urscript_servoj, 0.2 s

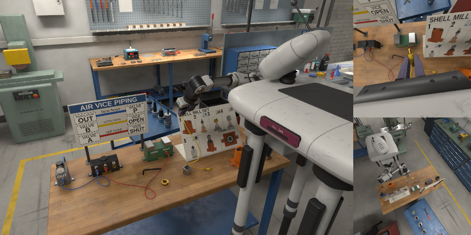R joints 34 115 -59 129 96 -97 89, 583 217 362, 53 10 -84, 18 -98 0, 12. Torso joints 683. Base. Camera -383 663 880, 82 -35 -46, -40 -92 0
servoj([0.6021, 1.9991, -1.0265, 2.2484, 1.6699, -1.6913, 1.5576])
rq_move(226)
set_torso([0.683])
set_base([0.000, 0.000, 0.0000])

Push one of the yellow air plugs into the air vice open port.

servoj([0.4542, 1.9545, -1.2382, 2.1788, 1.6329, -1.6384, 1.6502])
rq_move(255)
set_base([0.000, 0.000, 0.0001])
